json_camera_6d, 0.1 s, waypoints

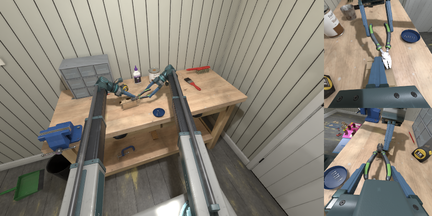R -108 -113 1013, -71 69 14, -47 -61 64, 74. L -216 -87 1004, 71 30 63, 34 64 -69, 0. Camera 1574, 0 -73 -68
{"right": {"position": [-0.108, -0.113, 1.013], "rotation": [-0.527, -0.388, -0.757, -0.467, -0.612, 0.638], "gripper": 0.074}, "left": {"position": [-0.216, -0.087, 1.004], "rotation": [0.616, -0.702, -0.357, 0.336, 0.644, -0.688], "gripper": 0.000}}

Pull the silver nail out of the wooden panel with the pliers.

{"right": {"position": [-0.110, -0.116, 1.013], "rotation": [-0.513, -0.395, -0.762, -0.466, -0.617, 0.634], "gripper": 0.066}, "left": {"position": [-0.216, -0.085, 1.007], "rotation": [0.632, -0.695, -0.343, 0.335, 0.644, -0.688], "gripper": 0.000}}
